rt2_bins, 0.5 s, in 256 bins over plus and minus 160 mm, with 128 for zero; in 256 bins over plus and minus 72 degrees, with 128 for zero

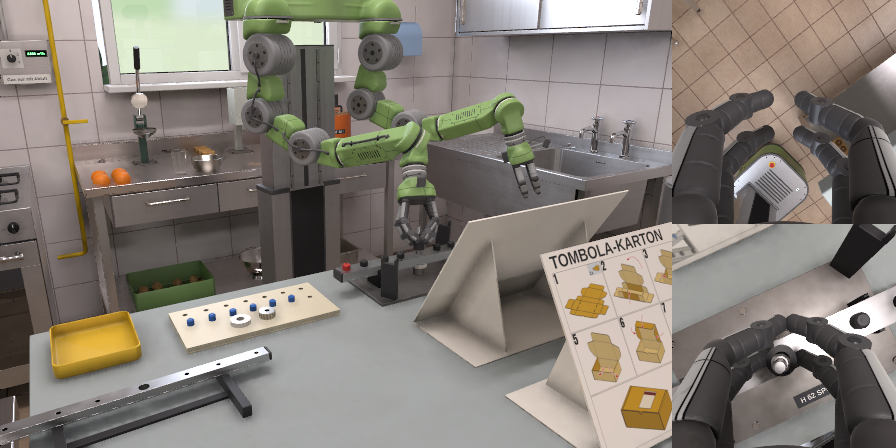R 576 -74 108, 43 -25 -87, -50 -86 0, 0, tips 18 -4 146, 18 9 146, -18 17 146, -18 -22 147. L 518 423 138, 24 24 -94, 71 -70 1, 17, tips 18 16 146, 18 -17 147, -18 -16 147, -18 17 147. Base. Camera 1503 -952 554, -79 54 -31, 57 82 -1

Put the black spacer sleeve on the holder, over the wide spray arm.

0 127 128 120 128 128 128 255 128 128 128 128 128 128 128 128 128 128 128 128 128 128 128 128 128 128 221 128 128 128 128 128 128 128 128 128 128 128 128 128 128 128
